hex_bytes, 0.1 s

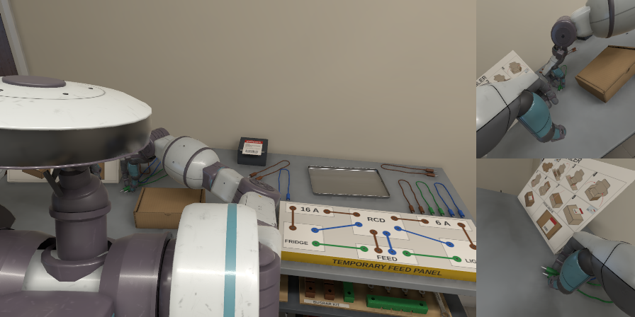R -382 827 1135, -14 98 -11, -66 -1 75, 7, tips 22 38 153, 24 77 155, 9 54 83. L -454 704 938, 0 100 0, -26 0 -97, 56, tips 22 -20 153, 30 -96 155, 6 -96 154. Base. Camera 1711, 1 53 85, 100 -3 0

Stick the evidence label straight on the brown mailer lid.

8297E08068057FD7CAFFF800800800800800800800800800800800800800800800893800800800800800800800800800800800800
